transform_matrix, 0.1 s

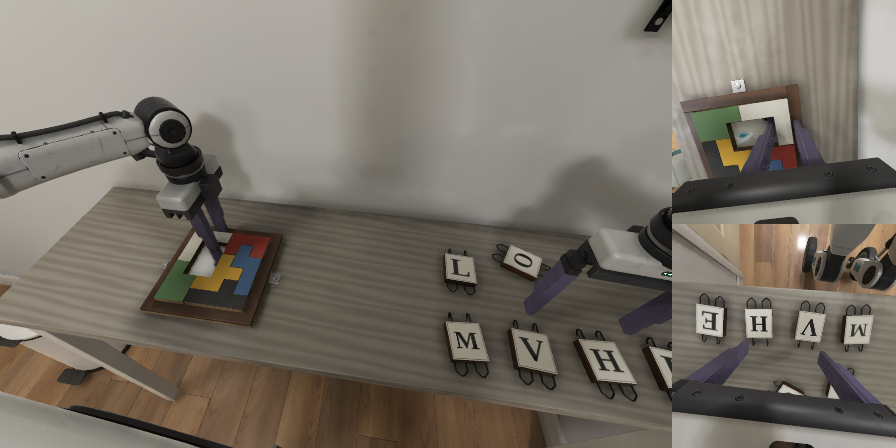R 427 -308 833, 0 0 -100, 0 100 0, 128. L 476 357 788, 0 0 -100, 100 8 0, 36. Base. Camera 147 18 1261, 66 15 -74, 23 -97 0
right matrix: -1.000 0.000 0.000 0.427 0.000 1.000 0.000 -0.308 0.000 0.000 -1.000 0.833; gripper: 0.128
left matrix: -0.081 0.997 -0.001 0.476 0.997 0.081 -0.002 0.357 -0.002 -0.001 -1.000 0.788; gripper: 0.036
base: 0.000 0.000 0.000

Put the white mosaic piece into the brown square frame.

left matrix: -0.081 0.997 -0.002 0.476 0.997 0.081 -0.002 0.358 -0.002 -0.002 -1.000 0.797; gripper: 0.076
